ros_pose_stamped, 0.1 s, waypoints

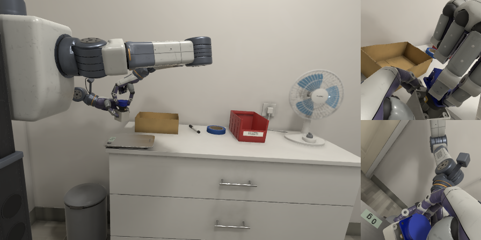R 423 -193 191, 7 10 -99, -21 98 8, 35, tips 15 21 124, 24 71 125, 6 72 125, -10 43 56, -22 42 51. L 435 -183 129, -38 -77 -52, -88 48 -6, 51, tips 15 -13 124, 23 -80 126, 6 -78 126, -10 -43 56, -22 -41 51. Camera -580 -533 371, 97 6 -24, 8 -100 6
right_pose: {position: {x: 0.4231, y: -0.1933, z: 0.1914}, orientation: {x: -0.101, y: 0.993, z: 0.045, w: 0.042}}
right_gripper: {position: 0.0354}
right_thumb: {thumb_x: 0.0145, thumb_y: 0.0207, thumb_z: 0.1241}
right_index: {index_x: 0.0241, index_y: 0.0707, index_z: 0.1252}
right_middle: {middle_x: 0.0061, middle_y: 0.0716, middle_z: 0.1253}
right_ring: {ring_x: -0.0105, ring_y: 0.0428, ring_z: 0.0559}
right_little: {little_x: -0.0221, little_y: 0.0420, little_z: 0.0511}
left_pose: {position: {x: 0.4353, y: -0.1834, z: 0.1287}, orientation: {x: 0.433, y: -0.756, z: 0.274, w: 0.408}}
left_gripper: {position: 0.0512}
left_thumb: {thumb_x: 0.0149, thumb_y: -0.0131, thumb_z: 0.1241}
left_index: {index_x: 0.0233, index_y: -0.0803, index_z: 0.1255}
left_middle: {middle_x: 0.0063, middle_y: -0.0783, middle_z: 0.1258}
left_ring: {ring_x: -0.0099, ring_y: -0.0431, ring_z: 0.0560}
left_little: {little_x: -0.0219, little_y: -0.0415, little_z: 0.0508}

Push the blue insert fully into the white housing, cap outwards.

right_pose: {position: {x: 0.4230, y: -0.1933, z: 0.1874}, orientation: {x: -0.102, y: 0.993, z: 0.046, w: 0.042}}
right_gripper: {position: 0.0208}
right_thumb: {thumb_x: 0.0157, thumb_y: 0.0320, thumb_z: 0.1220}
right_index: {index_x: 0.0235, index_y: 0.0657, index_z: 0.1242}
right_middle: {middle_x: 0.0060, middle_y: 0.0656, middle_z: 0.1239}
right_ring: {ring_x: -0.0098, ring_y: 0.0422, ring_z: 0.0559}
right_little: {little_x: -0.0213, little_y: 0.0408, little_z: 0.0516}
left_pose: {position: {x: 0.4352, y: -0.1830, z: 0.1288}, orientation: {x: 0.433, y: -0.756, z: 0.274, w: 0.408}}
left_gripper: {position: 0.0368}
left_thumb: {thumb_x: 0.0163, thumb_y: -0.0302, thumb_z: 0.1221}
left_index: {index_x: 0.0226, index_y: -0.0699, index_z: 0.1245}
left_middle: {middle_x: 0.0056, middle_y: -0.0703, middle_z: 0.1234}
left_ring: {ring_x: -0.0100, ring_y: -0.0433, ring_z: 0.0560}
left_little: {little_x: -0.0211, little_y: -0.0407, little_z: 0.0523}
